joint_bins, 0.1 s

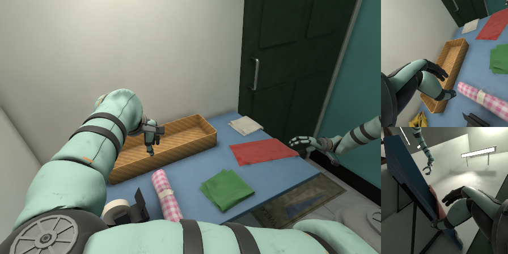R joints 62 54 -109 61 27 94 -12, 527 -220 767, 45 78 -44, 10 45 89, 50, tips 13 8 105, 18 71 105, 3 71 105. L joints 92 95 -79 98 126 -58 6, 549 364 1010, 0 0 -100, -87 50 0, 35, tips 13 -16 104, 18 -63 106, 4 -63 105. Torso joints 197. Base. Camera 86 427 1370, 77 -31 -56, -42 -91 -8

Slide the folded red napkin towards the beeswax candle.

128 128 128 129 129 127 128 159 128 128 128 128 128 128 128 128 128 128 128 128 128 128 128 128 110 128 128 128 128 128 128 128 128 128 128 128 128 128
